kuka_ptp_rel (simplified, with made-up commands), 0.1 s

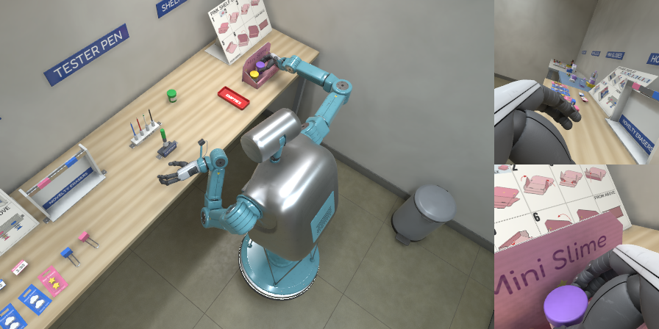R joints 64 94 -48 93 74 -31 84, 616 -576 887, 62 41 -67, 55 -83 0, 39, tips 15 17 124, 21 72 125, 4 70 125. L joints 47 -1 -39 132 -82 -116 93, 521 239 941, 86 34 -37, 27 -94 -21, 70, tips 15 -5 124, 21 -89 126, 4 -89 125. Torso joints 110. Base. Camera -124 655 2143, 28 -46 -84, -80 -60 5

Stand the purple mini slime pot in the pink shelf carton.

R: PTP_REL {A1 -0.48, A2 -0.10, A3 -0.50, A4 -0.05, A5 -0.72, A6 0.91, A7 0.72}
R: GRIP(24.1)
L: GRIP(69.9)
